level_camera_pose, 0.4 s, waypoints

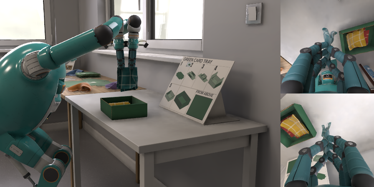R -104 151 1759, 9 100 1, -2 -1 100, 0, tips 0 -7 145, 12 7 146, -12 5 147. L -48 150 1760, -7 100 0, 1 0 -100, 0, tips 0 8 146, 12 -5 147, -12 -4 147. Base. Camera 365, 0 17 99, 100 1 0
R474538690509600501498499600000t500500500i500500500m500500500 L488537690493600500501500400000t500500500i500500500m500500500 B500500500

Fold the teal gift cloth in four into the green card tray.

Rt500510495i500495498m500492497 Lt500490496i500508497m500510495 B499486508
